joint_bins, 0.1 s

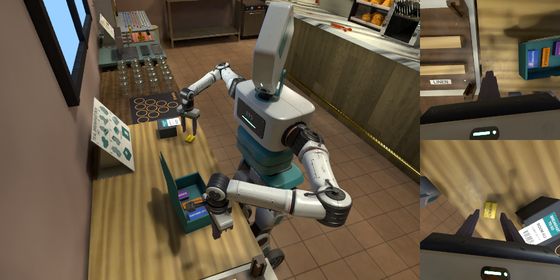R joints 110 109 -124 129 -104 83 -14, 254 -442 72, 0 0 -100, 60 -80 0, 62. L joints 109 58 -106 103 -81 88 -138, 454 300 196, 0 0 -100, -3 -100 0, 0. Torso joints 368. Base. Camera 681 703 1008, -34 -69 -64, -90 44 0

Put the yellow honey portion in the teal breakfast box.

127 127 126 127 126 125 128 123 128 128 128 128 128 128 128 0 128 128 128 128
